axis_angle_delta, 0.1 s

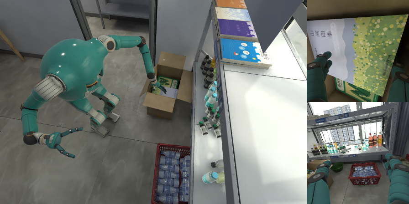R 330 -387 768, 91 41 -7, 40 -91 -8, 126, tips 0 -75 146, 12 74 147, -12 74 147. L 446 446 348, 35 10 -93, -91 -18 -36, 126, tips 0 82 141, 12 -71 147, -12 -71 147. Base. Camera 827 -456 1592, -25 51 -83, 89 46 2

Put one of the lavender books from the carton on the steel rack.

right position: 0.1 0.0 0.0; rotation: -0.54 0.84 0.07 0.1
left position: 1.0 0.2 -0.1; rotation: 0.16 -0.99 -0.05 2.6; gripper: 12.1; thumb: 0.0 -2.8 0.9; index: 0.0 0.0 0.0; middle: 0.0 0.1 0.0
base: 0.0 0.0 0.0
